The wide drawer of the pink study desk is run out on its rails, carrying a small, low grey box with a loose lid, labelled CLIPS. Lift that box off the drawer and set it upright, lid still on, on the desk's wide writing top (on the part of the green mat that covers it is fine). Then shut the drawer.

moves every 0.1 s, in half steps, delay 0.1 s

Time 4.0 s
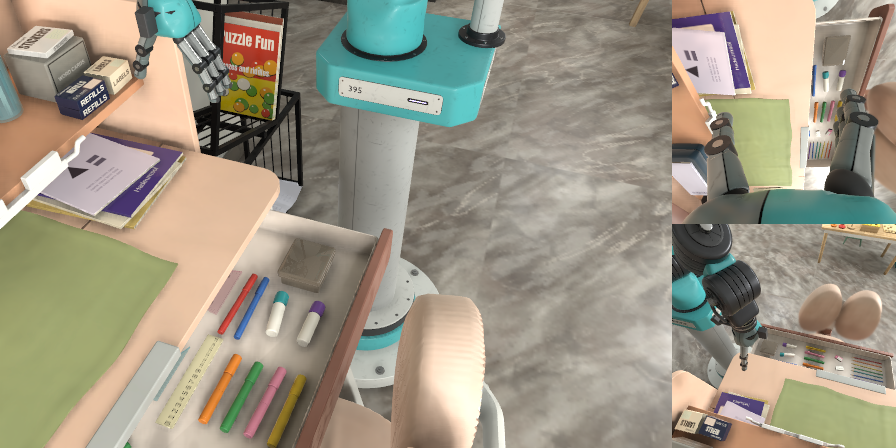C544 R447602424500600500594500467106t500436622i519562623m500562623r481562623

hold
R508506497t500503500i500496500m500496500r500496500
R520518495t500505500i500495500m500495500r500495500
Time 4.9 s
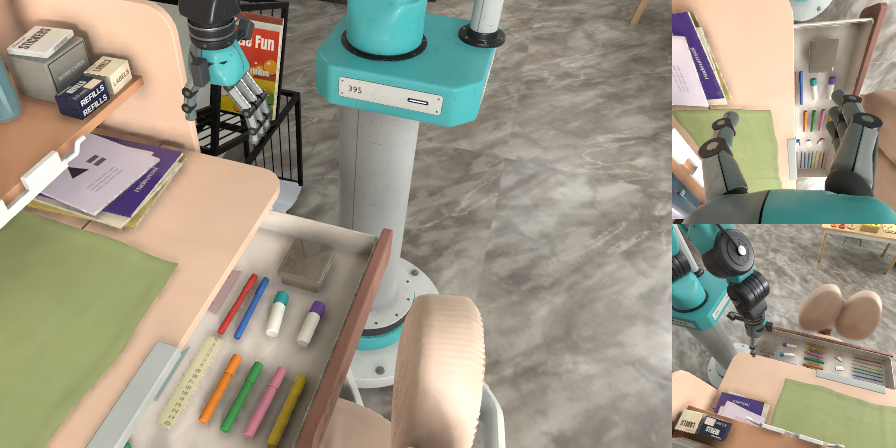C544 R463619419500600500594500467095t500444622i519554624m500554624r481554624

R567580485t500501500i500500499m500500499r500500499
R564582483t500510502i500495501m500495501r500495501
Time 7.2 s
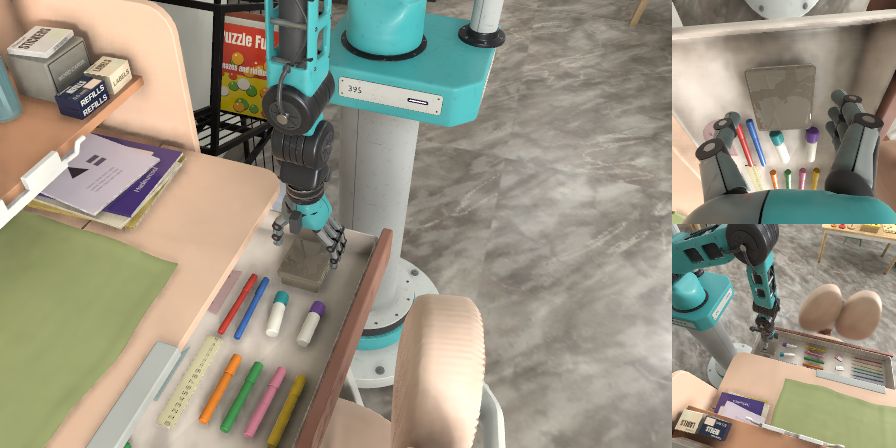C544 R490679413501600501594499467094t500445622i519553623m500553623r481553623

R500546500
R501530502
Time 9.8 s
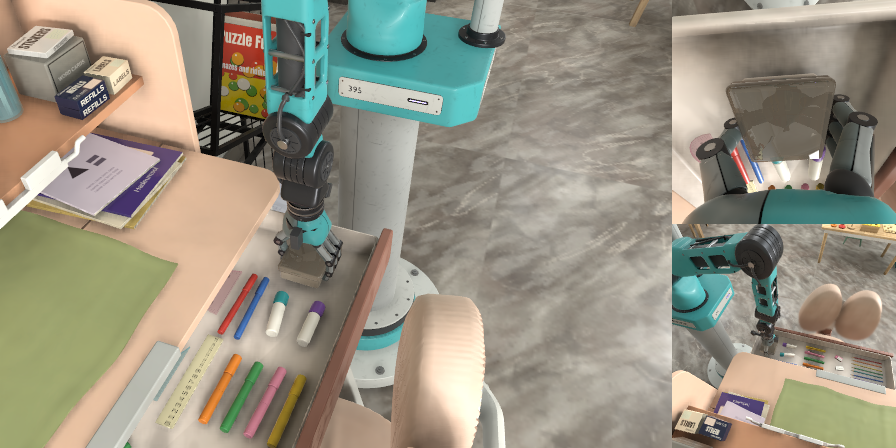C544 R490683413501600500594499467069t500456622i519539623m500539623r481539623

R494406500
R480408505
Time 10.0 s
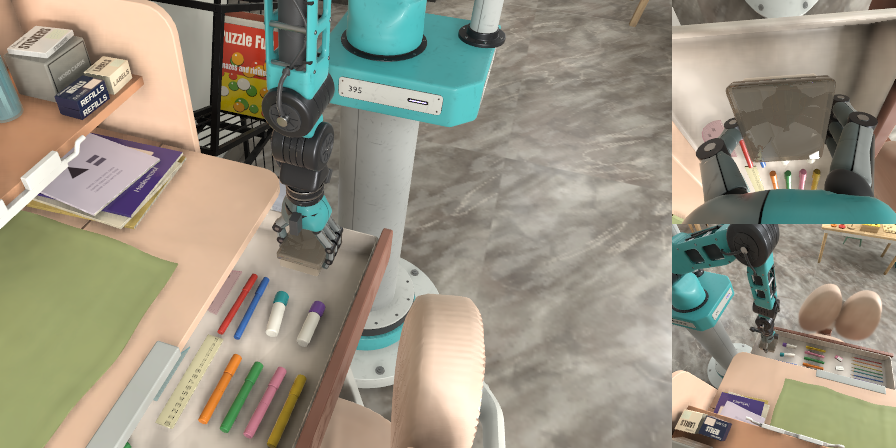C544 R490673413501600500594499467069t500456622i519539623m500539623r481539623

R462416512
R440436517
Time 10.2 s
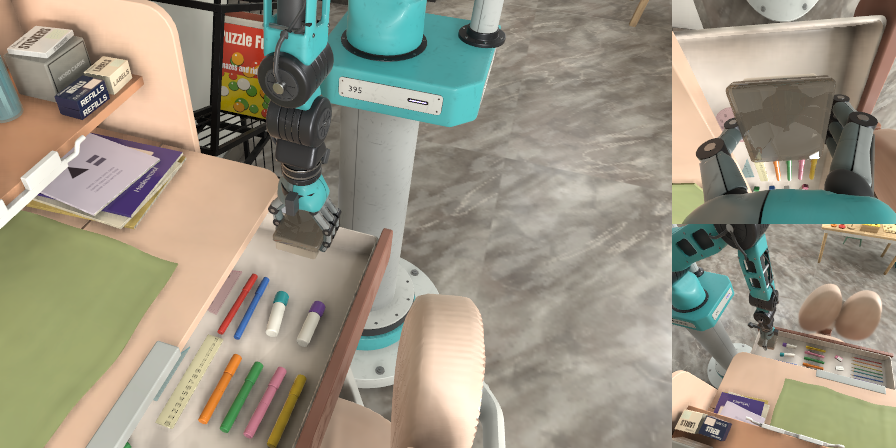C544 R488666414501600500594499467069t500456622i519539623m500539623r481539623

R423456521
R411474525501502502500
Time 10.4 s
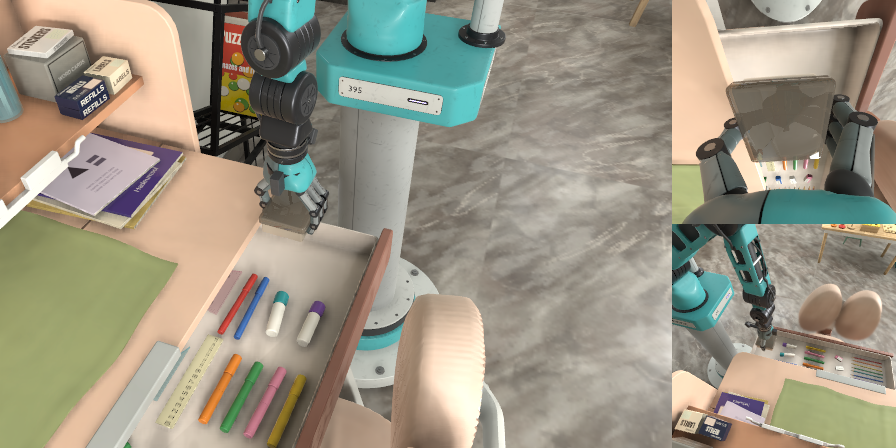C544 R480657416501600500594499467068t500456622i519539623m500539623r481539623

R408490527
R408500527
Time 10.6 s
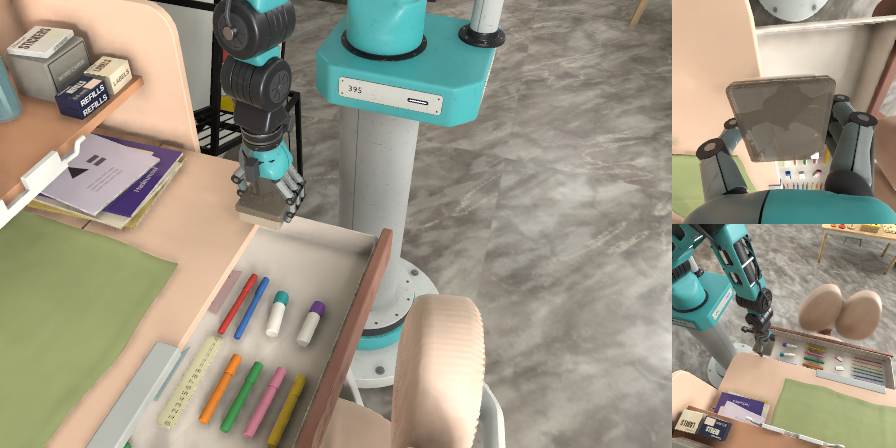C544 R470655419500600500594500466068t500456622i519539623m500539623r481539623

R406504527
R420514525
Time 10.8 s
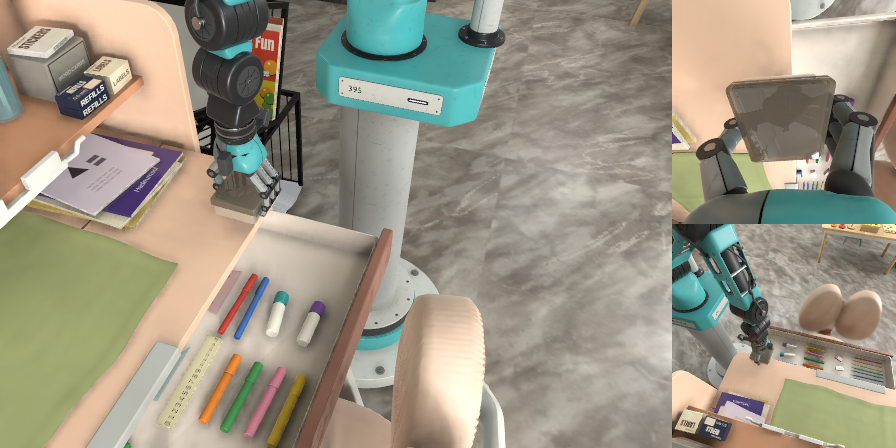C544 R462655421500600500594500466068t500456622i519539623m500539623r481539623

R437528518
R460536512499500503500
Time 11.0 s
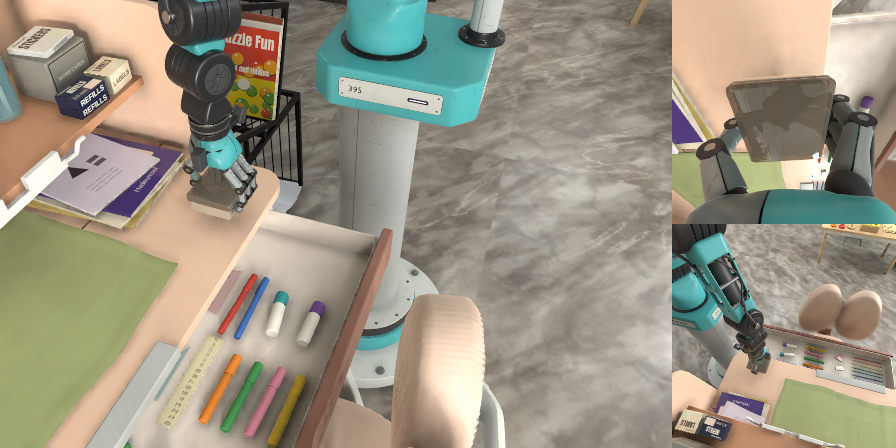C544 R453656424500600500594500466068t500456622i519539623m500539623r481539623

R482532504
R494520502
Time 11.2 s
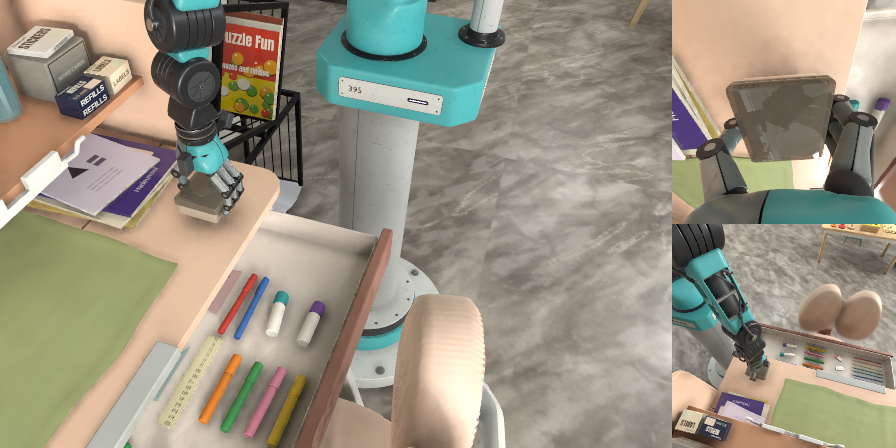C544 R448660426500600500594500466068t500456622i519539623m500539623r481539623

R498508501
hold
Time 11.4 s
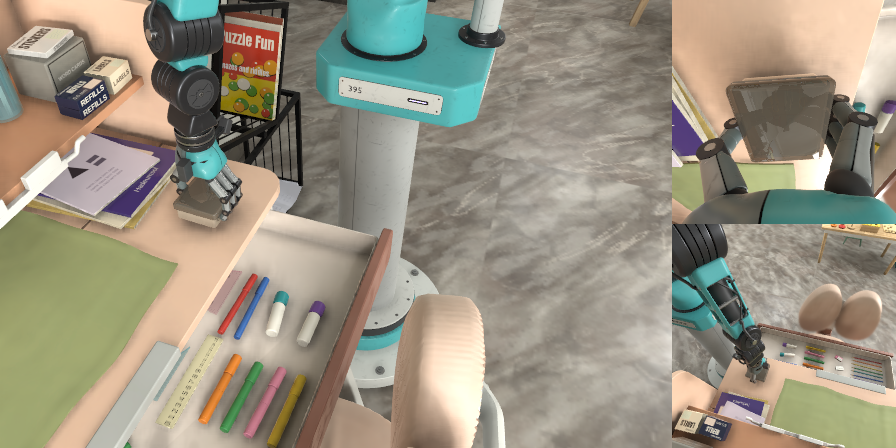C544 R448663426499600500594501466068t500456622i519539623m500539623r481539623

hold
R502500499
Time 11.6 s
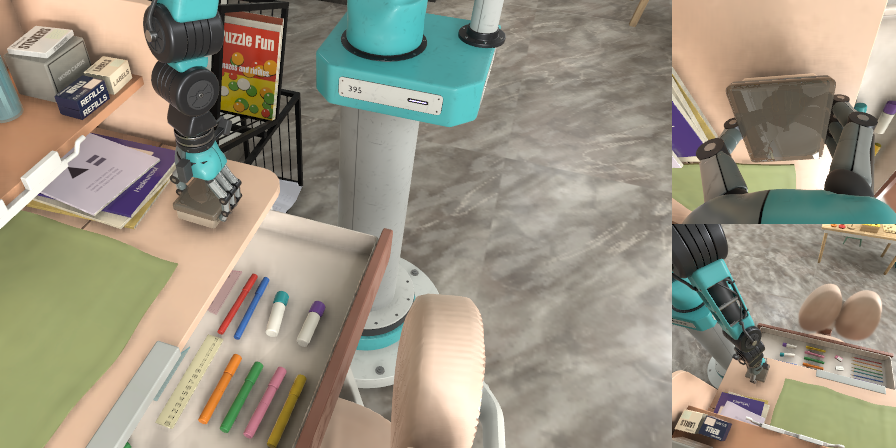C544 R447663426499600500594501466068t500456622i519539623m500539623r481539623

R502506499
R500512500
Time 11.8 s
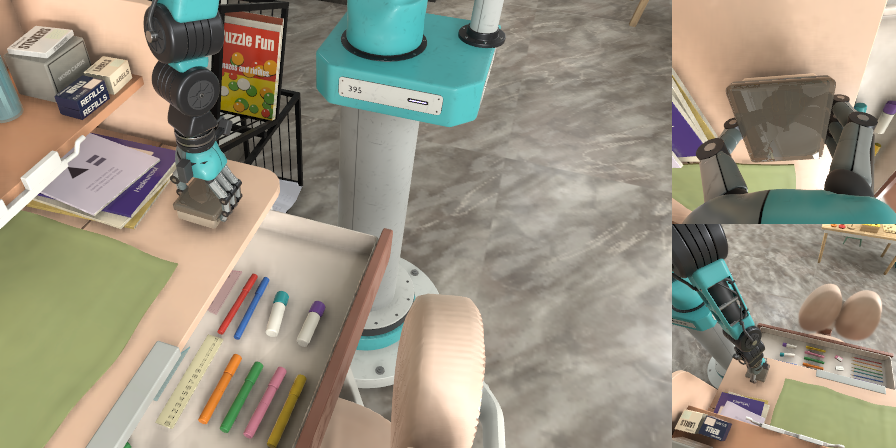C544 R448663426499600500594501466068t500456622i519539623m500539623r481539623

R500512500
R500510500
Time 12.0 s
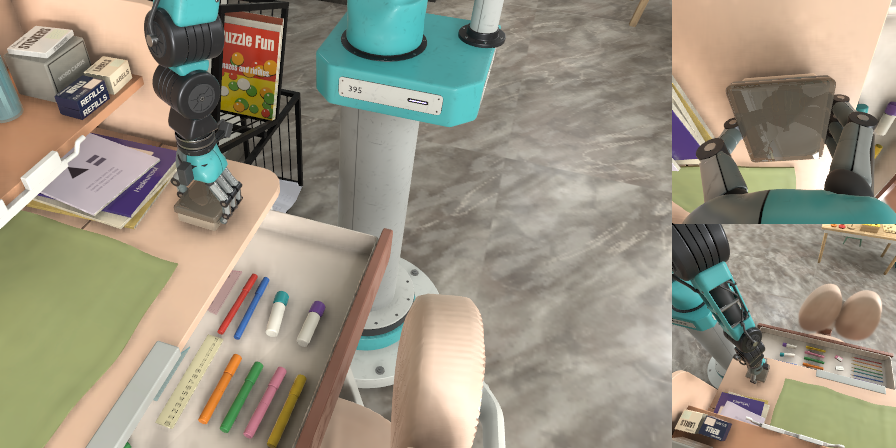C544 R448664426499600500594501466068t500456622i519539623m500539623r481539623

hold
R500502500
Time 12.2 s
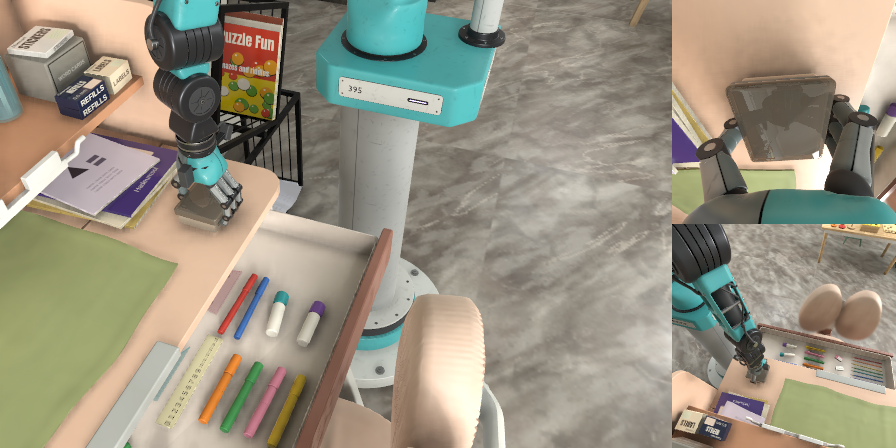C544 R448665426499600500594501466069t500456622i519539623m500539623r481539623

hold
R500502500
hold
R500502500500500500500
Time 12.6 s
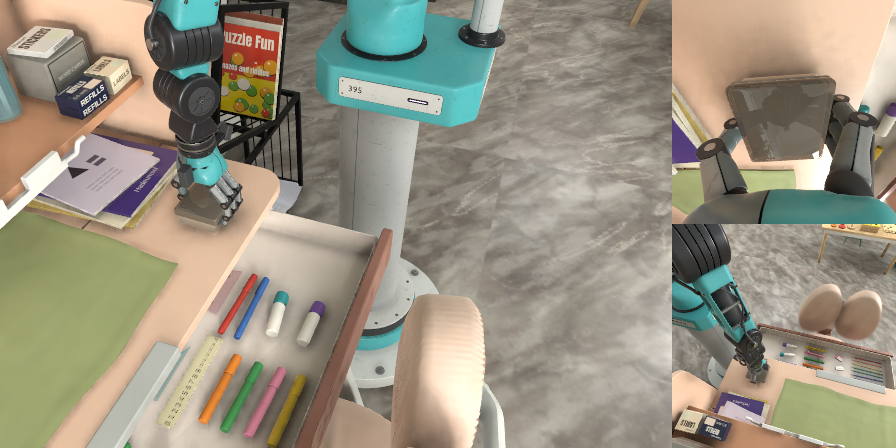C544 R448665426500600500594500466069t500456622i519539623m500539623r481539623

Rt500508501i500494500m500494500r500494500
Rt500503500i500498500m500498500r500498500
Rt500499500i500501500m500501500r500501500
hold
Ri500501500m500501500r500501500
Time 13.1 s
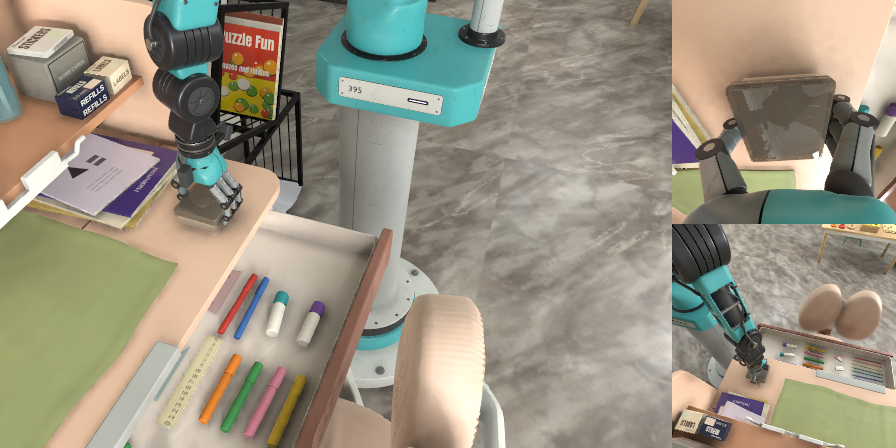C544 R448665426500600500594500466071t500454622i519540623m500540623r481540623

Rt500499500i500501500m500501500r500501500
Rt500497500i500503500m500503500r500503500
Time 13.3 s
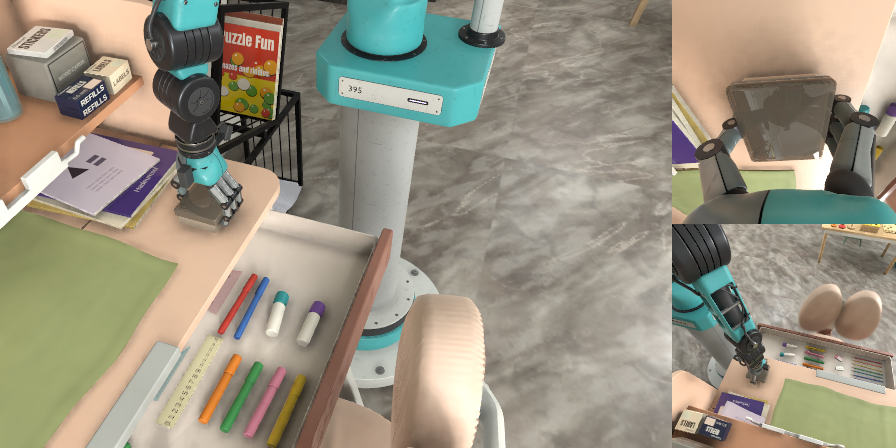C544 R448665426500600500594500466072t500454622i519540623m500540623r481540623

Rt500494500i500508500m500508500r500508500
Rt500494500
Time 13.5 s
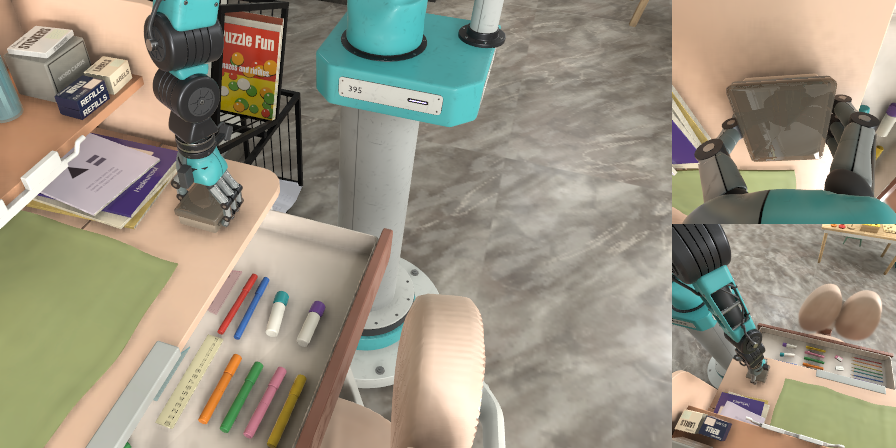C544 R448665426499600500594500466074t500453622i519541623m500541623r481541623

Rt500497500
Rt500501500
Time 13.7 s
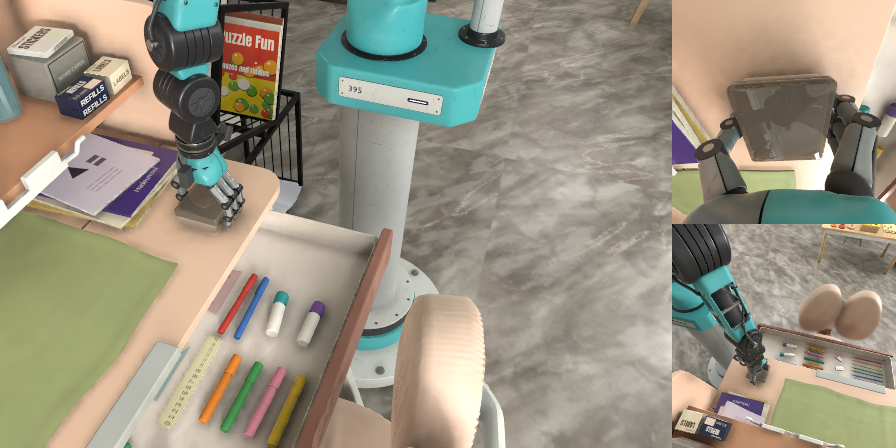C544 R448665426499600500594501466084t500449622i519547623m500547623r481547624

Rt500501500
Rt500501500
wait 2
R500484500t500498500i500502500m500502500r500502500
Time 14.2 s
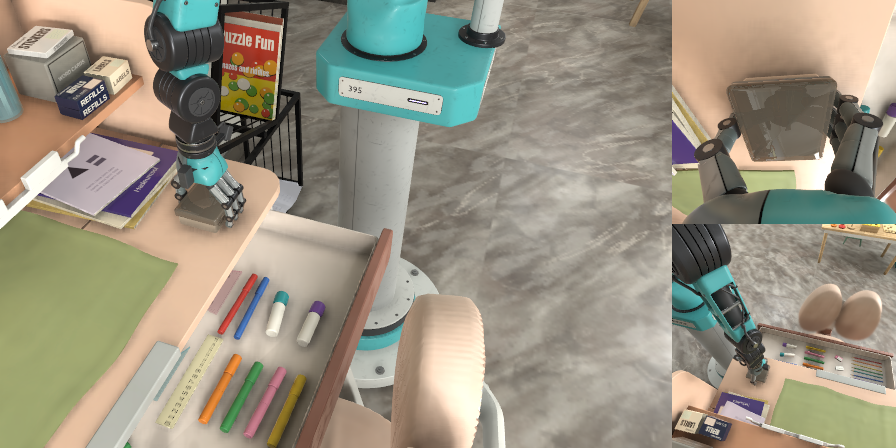C544 R448665426499600500594501466084t500450622i519548623m500548623r481548623

R500466500t500495500i500505500m500505500r500506500
R502444499t500494500i500506500m500506500
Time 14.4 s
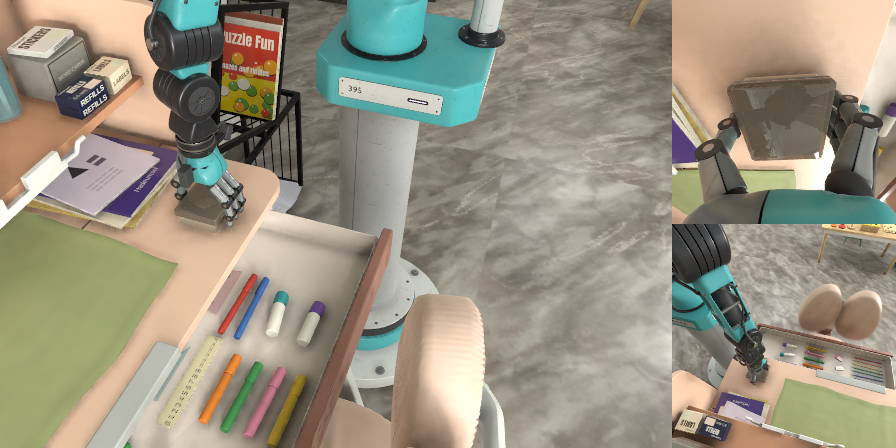C544 R448664426499600500594501466084t500450622i519549623m500549623r481549623

R506430498t500496500i500504500
R521438493
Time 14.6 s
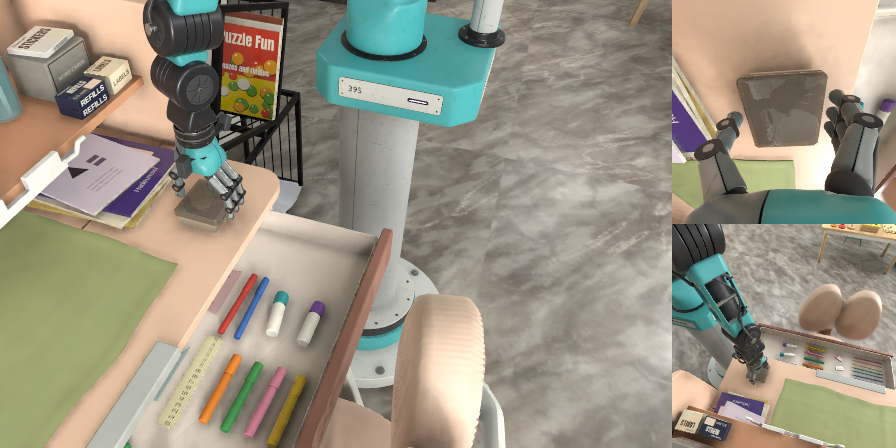C544 R448656426499600500594501466093t500446622i519553623m500553623r481553624

R538458487501500502500
R561482480503500508500
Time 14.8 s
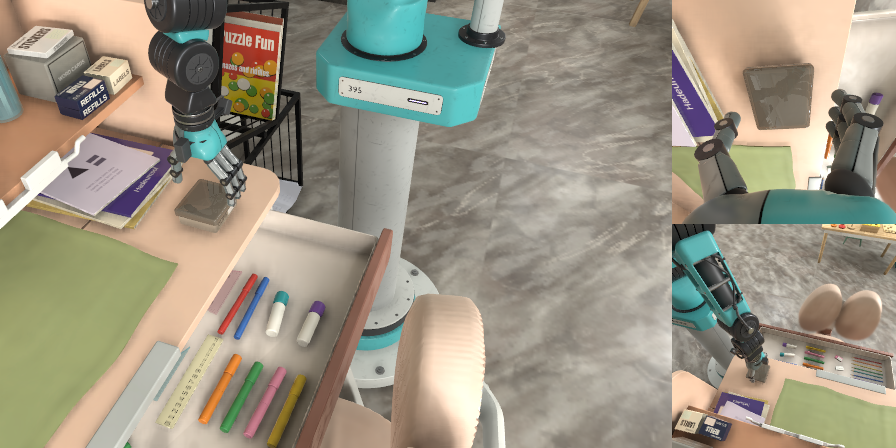C544 R451650425499600500594501466095t500445622i519554623m500554623r481554624

R582502475505500509500
R594514471506500511500
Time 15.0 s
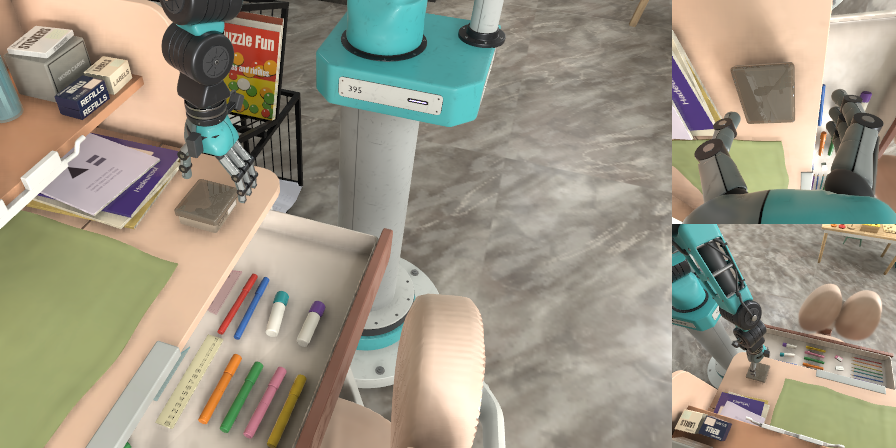C544 R458649422496600501594504466095t500445622i519554623m500554623r481554623

R596518470504500511500
R599520469504500511500
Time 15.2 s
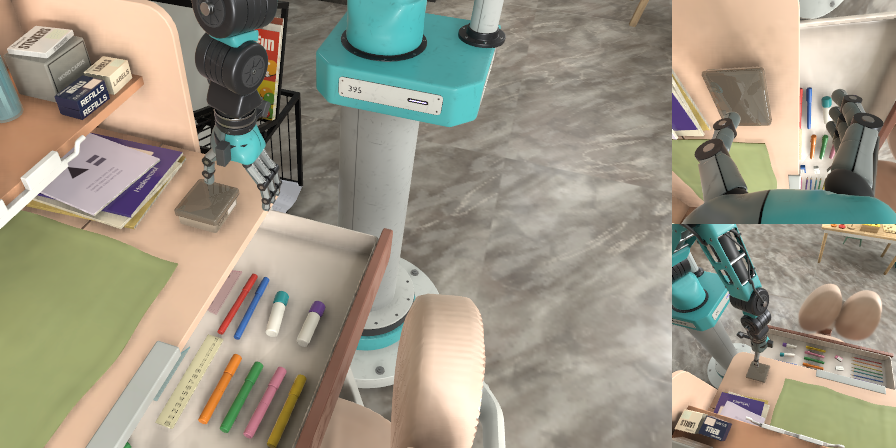C544 R469651419492600503594509466095t500444622i519554623m500554623r481554623

R600520471504500511500
R599520469505498513500
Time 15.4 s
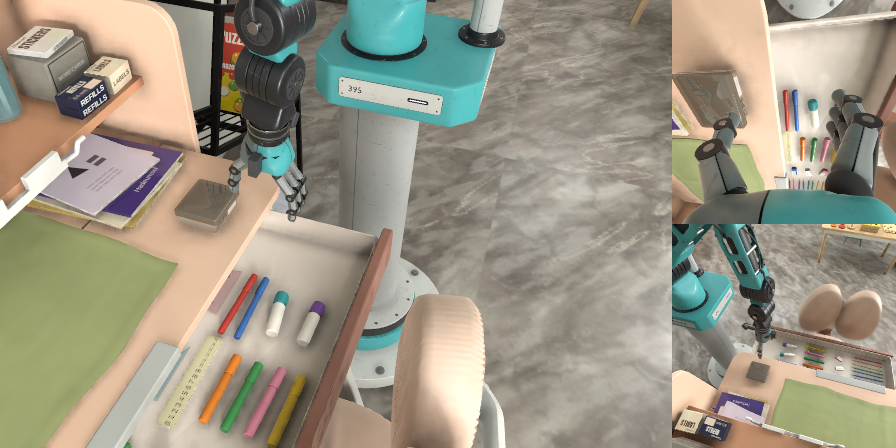C544 R477652416488599504593512466095t500444622i519554623m500554623r481554623

R597520469505498513500
R597520469504500511500
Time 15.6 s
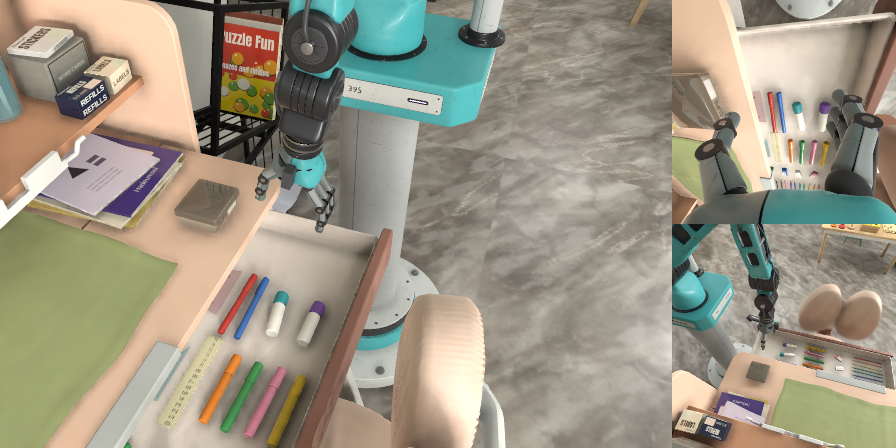C544 R490655412482598506593519468095t500444622i519554623m500554623r481554623

R599522469504500511500
R596526470504500511500
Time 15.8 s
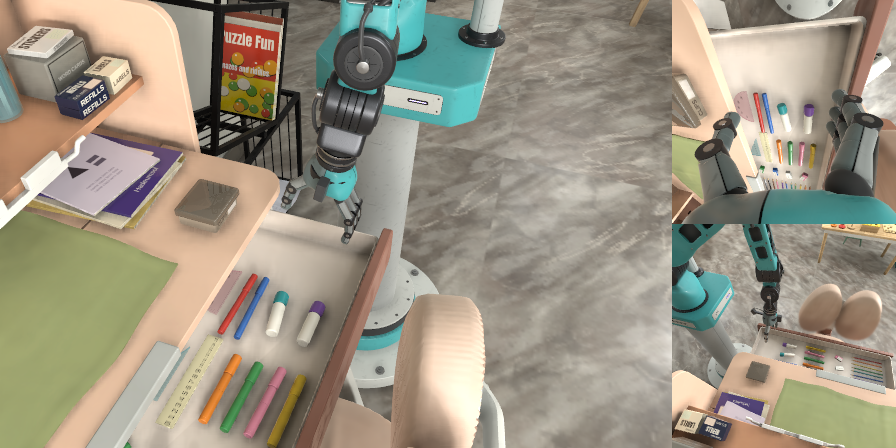C544 R498657410479598507592522468095t500444622i519554623m500554623r481554623

R596530470504500511500
R596534470504500511500
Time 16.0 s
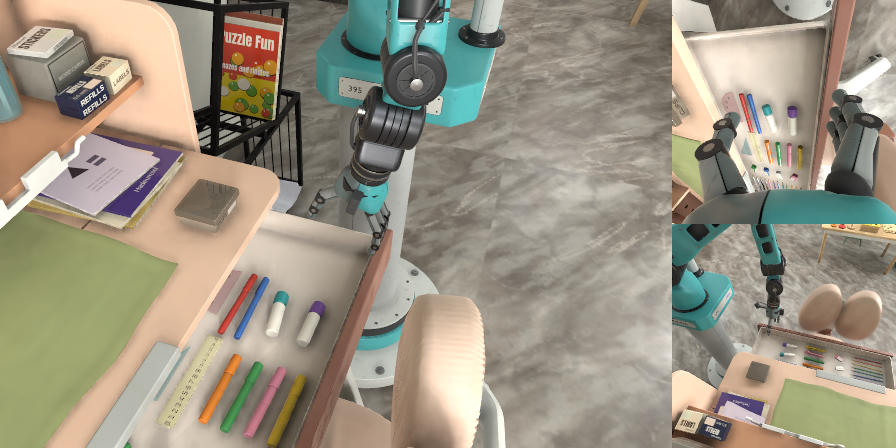C544 R511660405474596509591528468095t500444622i519554623m500554623r481554623

R592538471504500511500
R587546471504500511500
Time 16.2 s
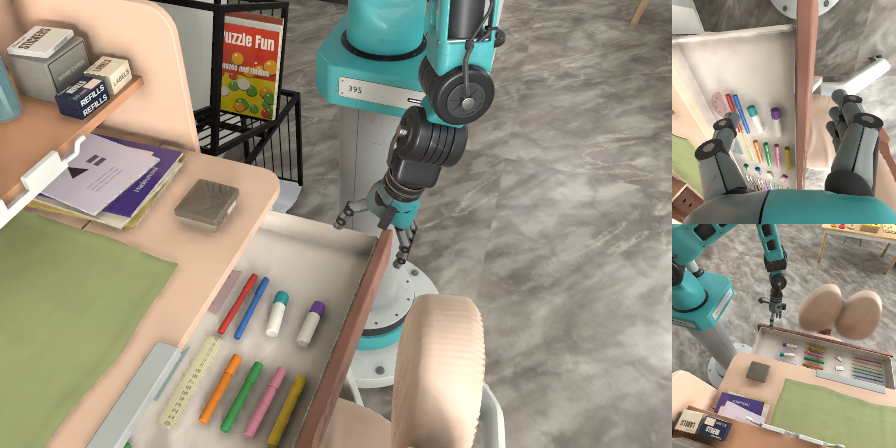C544 R521664402469595511589532469095t500444622i519554623m500554623r481554623

R584552472504500511500
R565556479504500511500
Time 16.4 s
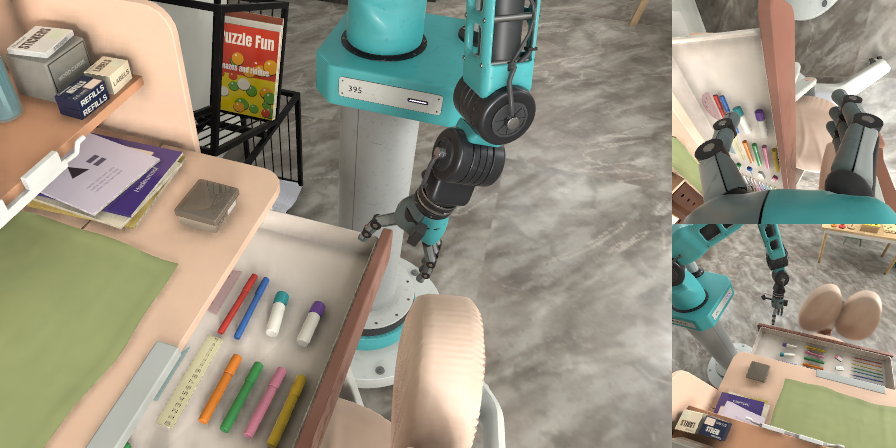C544 R531669399465593512588537469095t500444622i519554623m500554623r481554623

R548562485503498508500
R519566493501500504500
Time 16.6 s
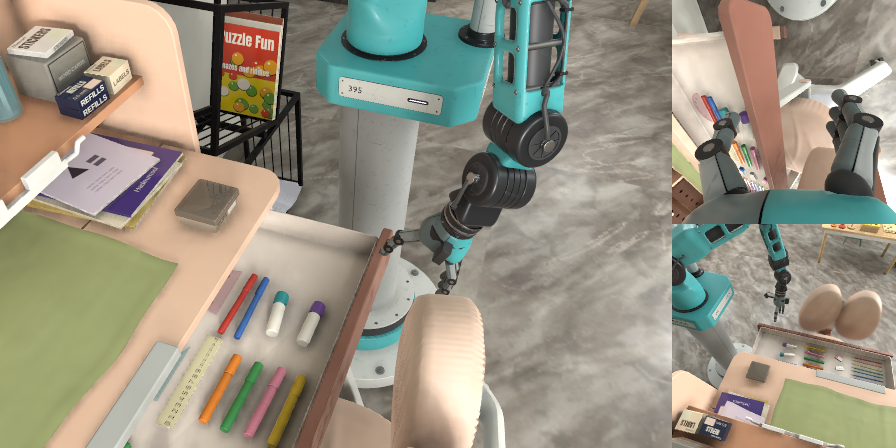C544 R537676397461591514586541470095t500444622i519554623m500554623r481554623

R498568501
R489556504
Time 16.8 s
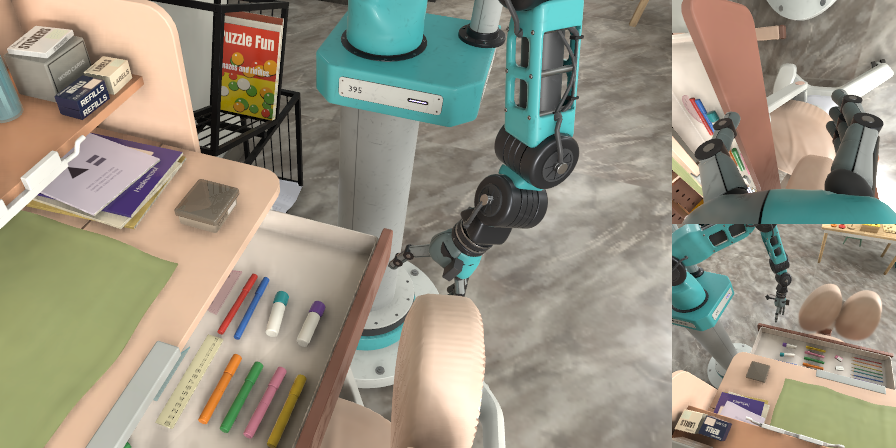C544 R539683396460591514585542470095t500444622i519554623m500554623r481554623

R489538504
R492516503
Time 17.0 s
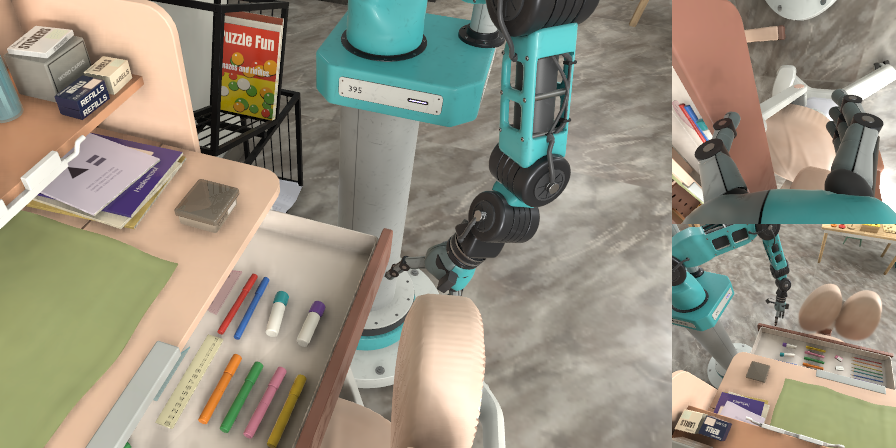C544 R538689397460591514586542470095t500444622i519554623m500554623r481554623

R497504499
hold
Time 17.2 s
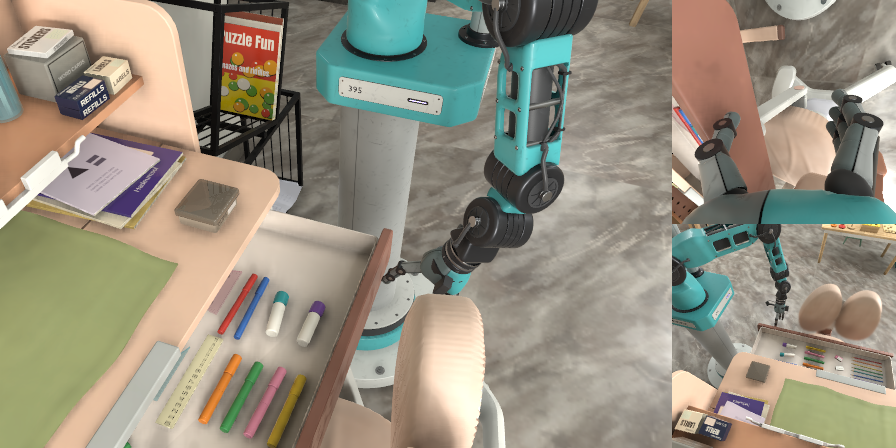C544 R537690397460591514586542470095t500444622i519554623m500554623r481554623

R500500500
R498500501
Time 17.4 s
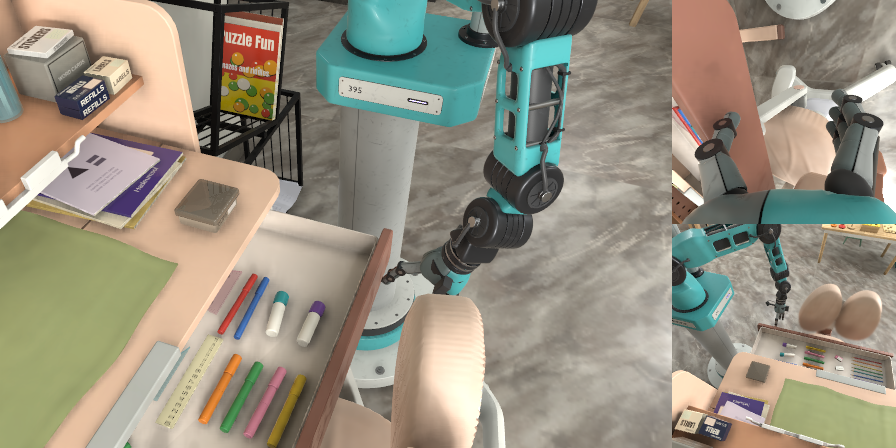C544 R537690397461591514586542470095t500444622i519554623m500554623r481554623

R491500503
R479500507
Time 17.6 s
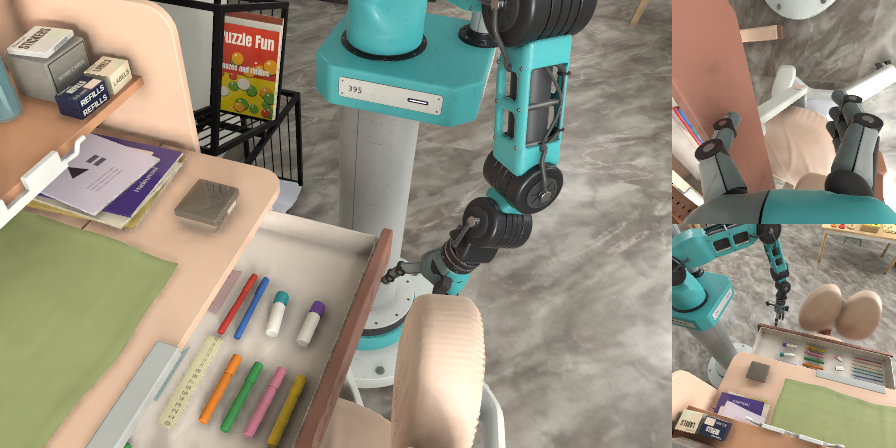C544 R536690397461591514586542470095t500444622i519554623m500554623r481554623

R466500512
R455500516t500499500
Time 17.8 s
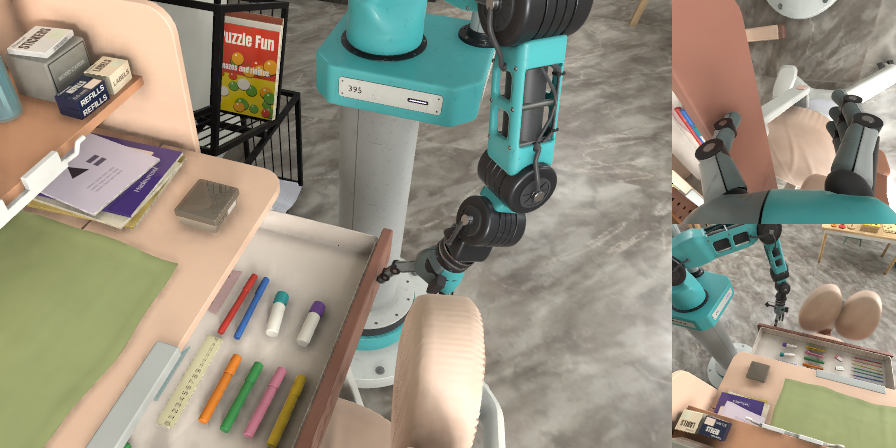C544 R533690398461591514586542470092t500448622i519554623m500554623r481554623

R440502522
R430502525t500494499
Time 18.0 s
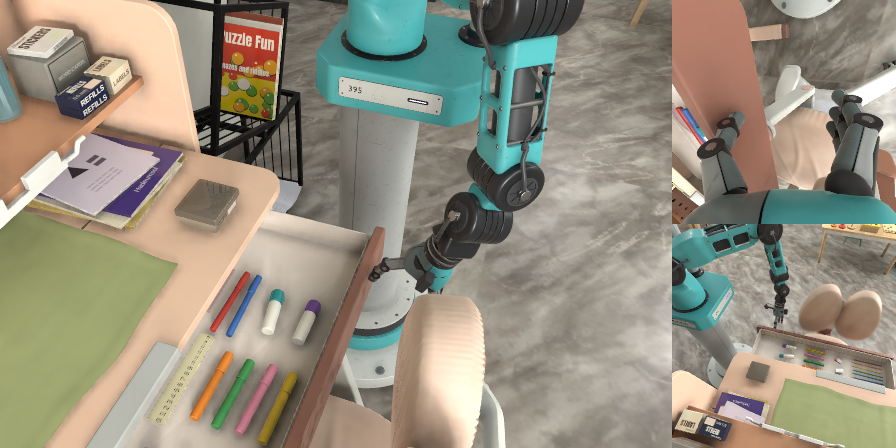C544 R529690399460591514586542470090t500449623i519554623m500554623r481554623

R425502527t500492499
R423502528t500491498
